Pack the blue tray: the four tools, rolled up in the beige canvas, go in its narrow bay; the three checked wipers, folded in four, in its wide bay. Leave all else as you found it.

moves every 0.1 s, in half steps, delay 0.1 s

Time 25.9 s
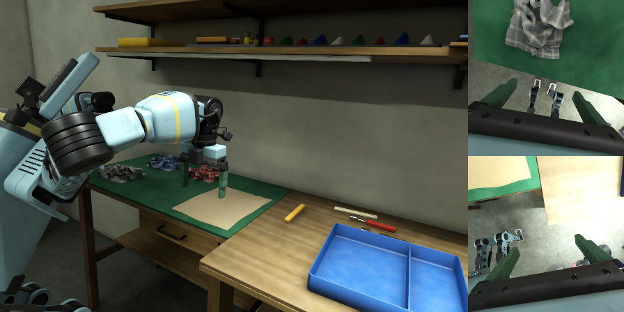C516 R479580439500600500588500452110e430536381 L361590565501600500588499452110e290562581

hold
B500499501
B501496503
B502491506
B502486508
B502482511
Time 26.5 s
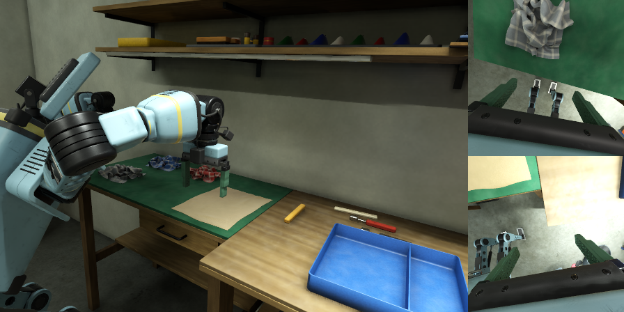C516 R482579440500600500588500453110e434536381 L362590565501600500588499453110e292562579

B503478514
B504475516
B505472518
B506469520
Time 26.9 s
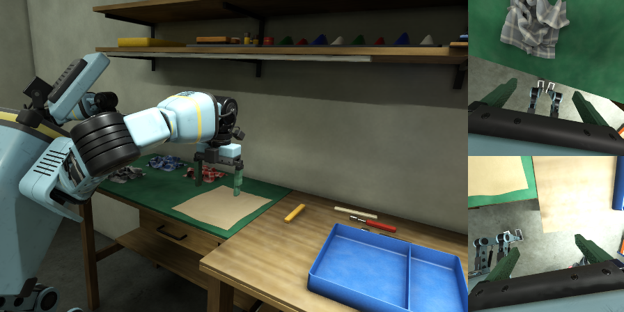C516 R492580444500600500590500457110e448536383 L367590563501600500590499457110e296562574

B506467521
B506465522
B506464523
B506464523
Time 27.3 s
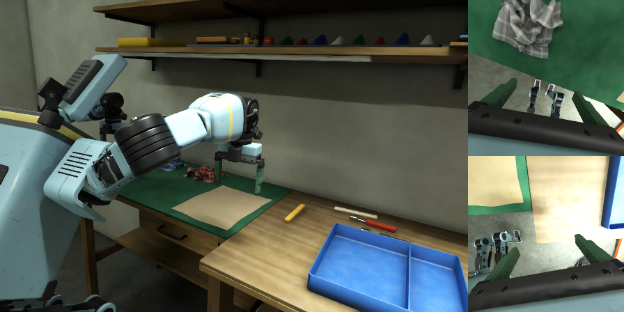C516 R507580451500600500593500463110e467536387 L374590561501600500593499463110e302562567

B506464523
B506464523
B506464523
B506466521
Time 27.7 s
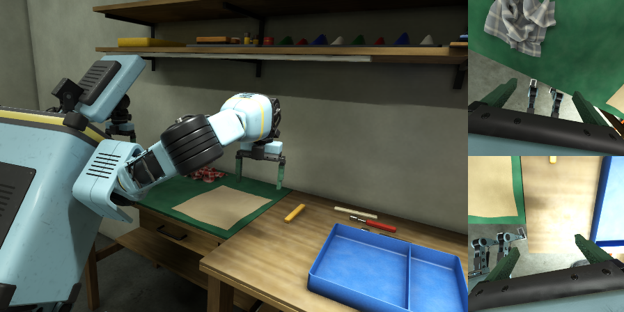C516 R522580459500600500595500470110e487536393 L381590559501600500595499470110e309562560

B506468520
B505471519
B504474517
B504478514
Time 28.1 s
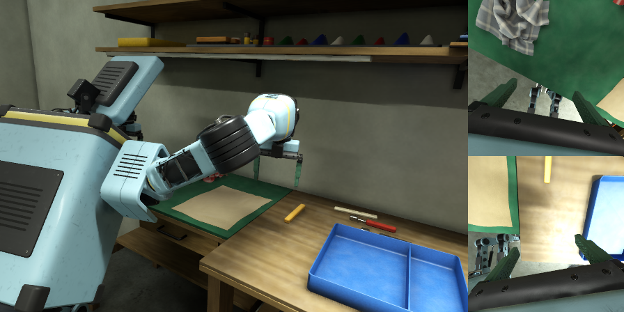C516 R534580467500600500597500476110e502536398 L388590558501600500597499476110e316562555

B503481512
B502485510
B502489507
B501494504
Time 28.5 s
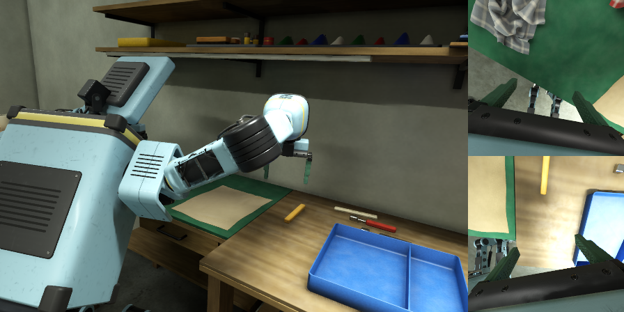C516 R541580471499600500598501479110e511536401 L391590558501600500598500479110e319562553

hold
hold
B500499500
B500497502
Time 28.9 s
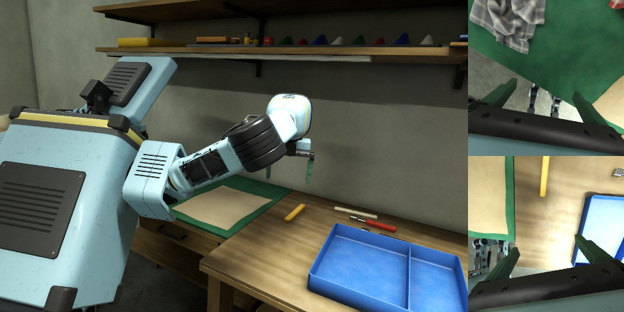C516 R541580472500600500598500480110e511536402 L391590558501600500598499480110e319562552

B501496503
B501495503
B501495503
B501494503
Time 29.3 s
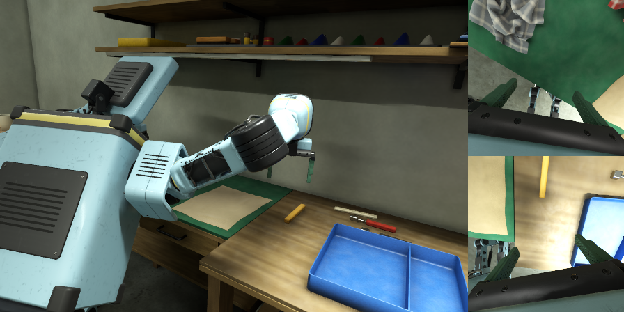C516 R543580473500600500598500480110e514536403 L392590558501600500598499481110e320562552

B501493504
B501493505
B501492505
B501492505
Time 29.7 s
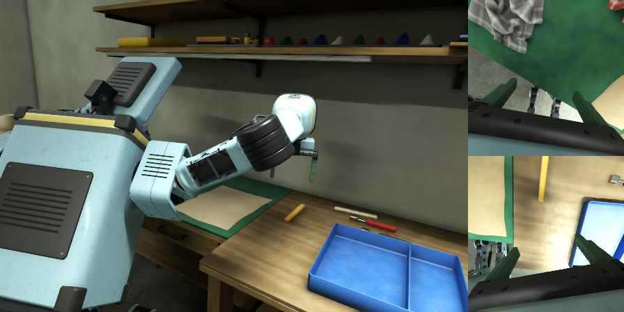C516 R546580475500600500598500482110e517536404 L394590557501600500598499482110e322562550

B501491506
B502491506
B502490506
B502490506
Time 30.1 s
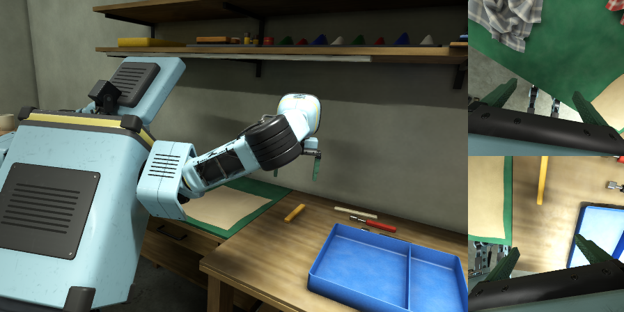C516 R549580478500600500599500483110e522536407 L396590557501600500599499484110e324562549

B501490506
B501490507
B502489507
B502489507
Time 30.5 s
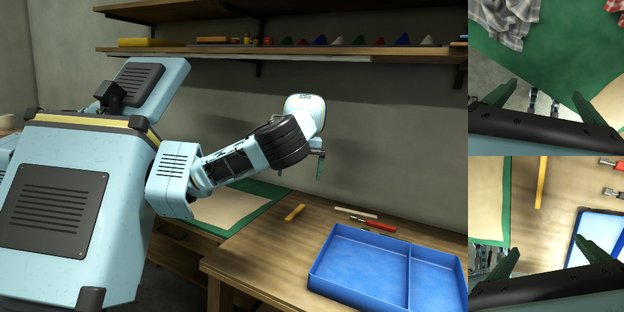C516 R553580481500600500599500485110e527536409 L398590557501600500599499486110e326562547

B502490506
B501490506
B501490506
B501491506
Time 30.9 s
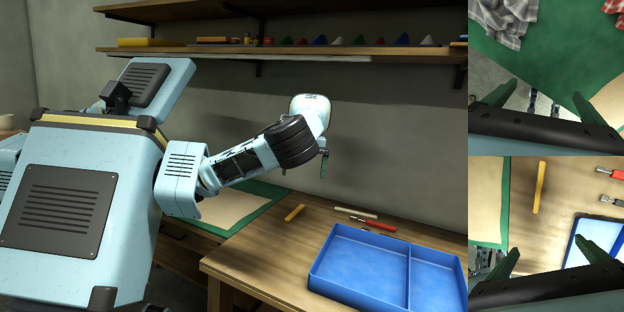C516 R557580484500600500599500487110e532536411 L400590557501600500599499488110e329562546

B502491506
B502491506
B501492505
B501493505
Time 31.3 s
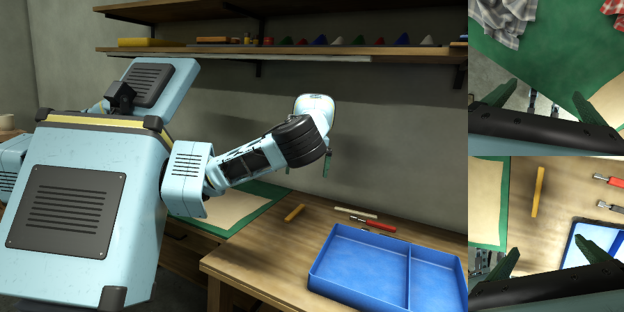C516 R560580487500600500599500489110e537536414 L402590557501600500599499489110e331562545

B501493504
B501494504
B501495503
B501496503
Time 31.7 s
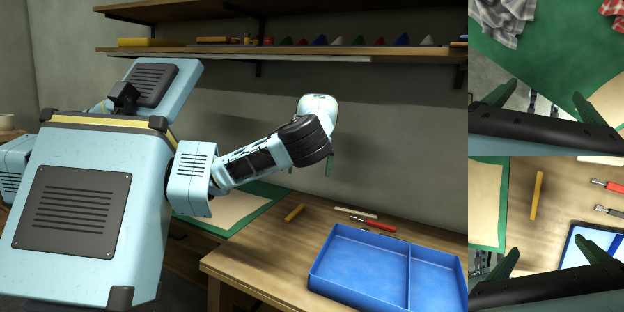C516 R562580489500600500600500490110e540536416 L404590557501600500600499491110e332562544

B500496502
B500497502
hold
hold
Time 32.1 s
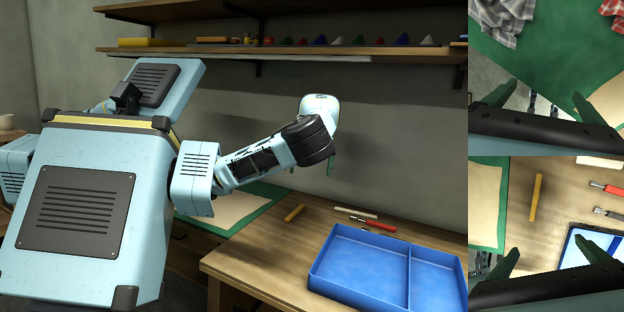C516 R563580489500600500600501491110e541536416 L404590557501600500600500491110e333562544

hold
hold
hold
hold
hold
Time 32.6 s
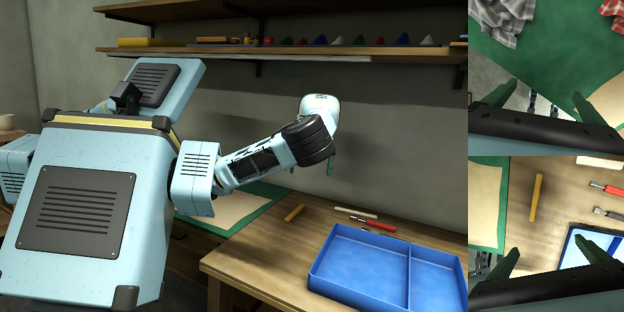C516 R563580490500600500600500491110e541536416 L404590557501600500600499491110e333562544

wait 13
R509504505500494500497
R523510512497486499491
R534516518497478499500
R540520522497474499493
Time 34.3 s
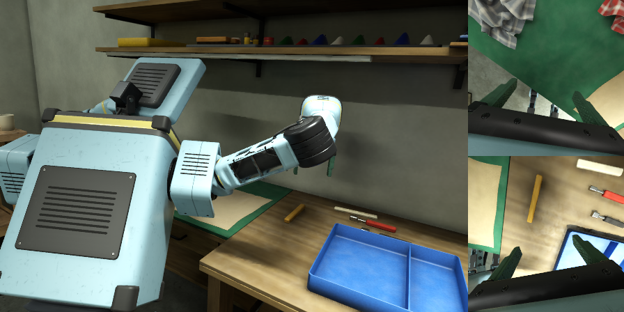C516 R567582492500600499600500501101e544538420 L404590557501600500600499491110e333562544

R545520524497470497500
R546520526497470497494
R548522527497470497500
R548522527497468497493
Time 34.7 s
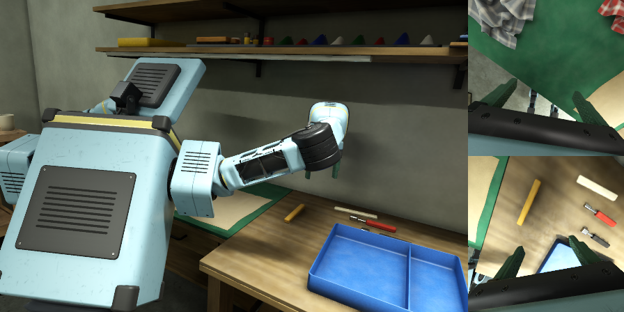C516 R578586498502600497597499524088e550543428 L404590557501600500600499491110e333562544

R548522527497468497500
R548522527497468497494
R548524527497468497500
R547522528497468497493
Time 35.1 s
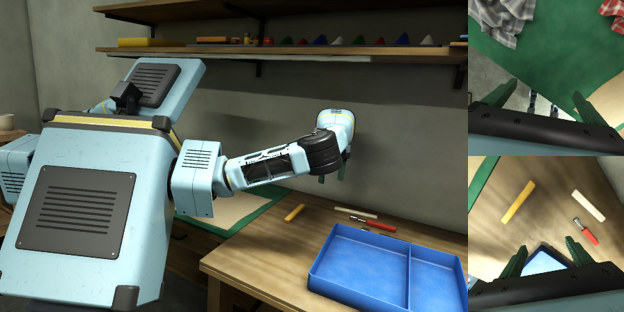C516 R589591504504600495588499547075e555549437 L404590557501600500600499491110e333562544

R547522530497468497500
R547520528497468497493
R548522527497468497500
R548522527497470497494
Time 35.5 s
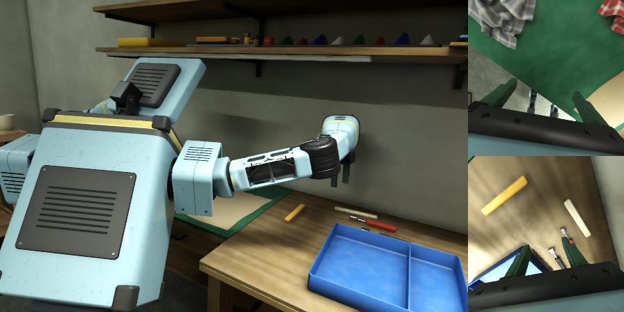C516 R599596510507600494574499567061e558554447 L404590557501600500600499491110e333562544

R549522529497468497500
R548520532498468496493
R545522529498468496500
R544524527498468496497
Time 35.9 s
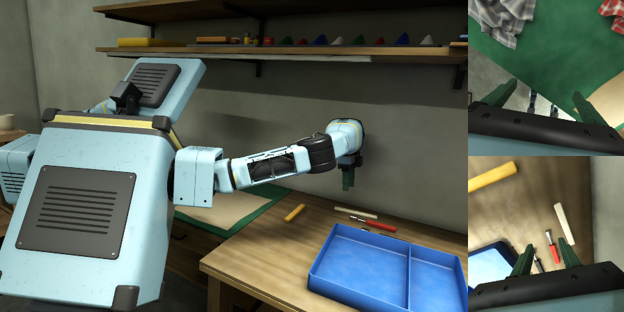C516 R610601516510599493556500583048e558553458 L404590557501600500600499491110e333562544

R540532527498474496500
R535540526498482496500
R529548522499490498500
R522552517
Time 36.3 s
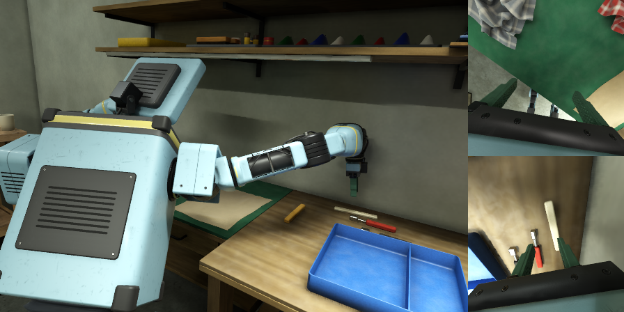C516 R618610521512599494543501590045e557555470 L404590557501600500600499491110e333562544

R516548513
R513540510
R509532507
R504522505
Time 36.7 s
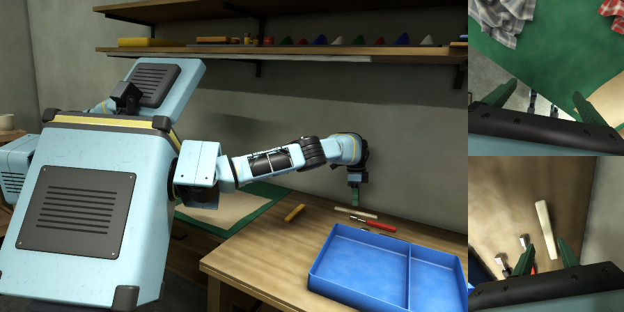C516 R621620523512599494543500590045e556560475 L404590557501600500600499491110e333562544

R503512503
hold
hold
hold
R502514499
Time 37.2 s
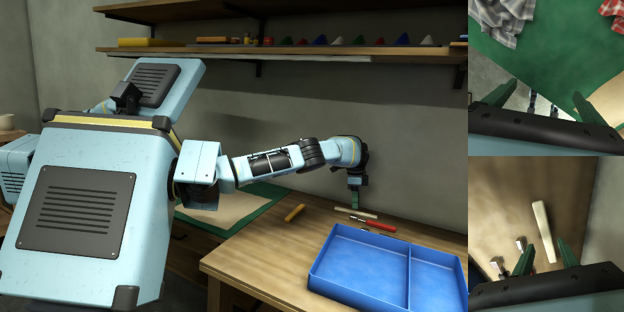C516 R621621523512599494543500590045e556561476 L404590557501600500600499491110e333562544

R503528501
R503530503
R503522501
R502512499
